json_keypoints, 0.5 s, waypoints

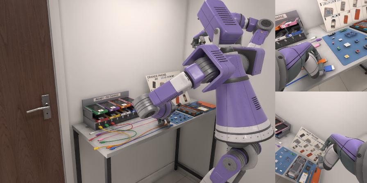R 400 -274 1331, 0 0 -100, 100 0 0, 11, tips 17 28 106, 17 66 108, 6 43 74, -10 40 66. L 363 65 846, -3 -34 -94, -100 4 1, 4, tips 18 -33 106, 18 -60 108, 6 -43 66, -10 -41 58. Base. Camera -479 1000 1428, 74 -61 -27, -63 -77 1
{"right": {"points": [399.5, -273.6, 1451.4, 383.9, -273.6, 1331.4, 415.3, -273.6, 1331.4], "thumb": [17.4, 28.2, 106.5], "index": [17.3, 66.2, 107.5], "middle": [6.2, 43.2, 74.1], "ring": [-10.0, 40.3, 65.9]}, "left": {"points": [366.3, 106.7, 959.1, 351.2, 65.9, 846.6, 374.9, 64.9, 846.3], "thumb": [17.9, -32.9, 106.0], "index": [18.1, -59.8, 107.9], "middle": [6.5, -43.4, 65.9], "ring": [-9.8, -41.1, 58.1]}, "base": [0.0, 0.0, 0.000]}

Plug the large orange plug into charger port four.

{"right": {"points": [399.8, -273.6, 1451.4, 384.0, -273.6, 1331.4, 415.7, -273.6, 1331.4], "thumb": [17.0, 28.2, 105.9], "index": [17.2, 66.3, 107.6], "middle": [6.1, 43.2, 74.3], "ring": [-10.0, 40.3, 66.4]}, "left": {"points": [391.9, 130.6, 1012.3, 389.4, 87.7, 899.8, 409.0, 92.0, 899.5], "thumb": [18.8, -41.4, 102.0], "index": [19.6, -51.3, 104.0], "middle": [6.5, -43.9, 63.4], "ring": [-9.8, -42.1, 56.2]}, "base": [0.2, 0.0, 0.000]}
